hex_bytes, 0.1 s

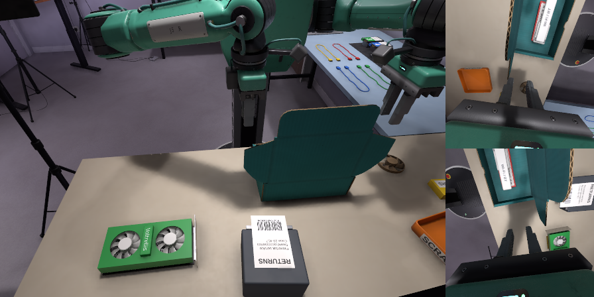R 47 316 460, 1 100 0, 7 0 -100, 26. L 360 312 449, 0 100 1, -9 -1 100, 26. Base. Camera 556, -2 67 74, 100 3 0

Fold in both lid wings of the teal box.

7FE8CD8017FC7F47FFC438007C5807800800800C33800800800
